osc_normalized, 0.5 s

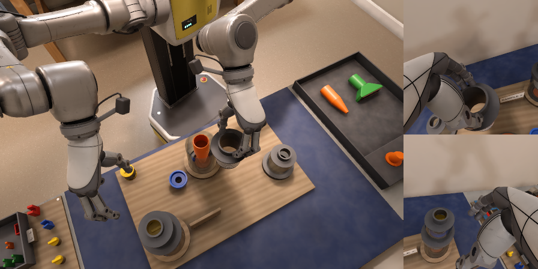R 553 -591 1105, 24 16 -96, 54 -84 0, 81, tips 11 3 134, 25 100 135, 7 100 135, -11 43 72. L 623 -333 1083, -3 -31 -95, -99 11 0, 51, tips 13 -17 134, 26 -84 136, 7 -84 135, -11 -47 60. Camera 787 -549 1626, -36 29 -88, 67 74 -3

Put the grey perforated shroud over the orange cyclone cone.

[-0.002, 0.001, 0.002, 0.000, 0.000, 0.000, -0.55, 0.000, 0.000, 0.000, 0.000, 0.000, 0.000, 0.000, 0.000, 0.000, 0.000, 0.000, 0.000, -0.514, -0.088, 0.031, -0.010, 0.001, -0.008, 0.30, 0.000, 0.000, 0.000, 0.000, 0.000, 0.000, 0.000, 0.000, 0.000, 0.000, 0.000, 0.000]
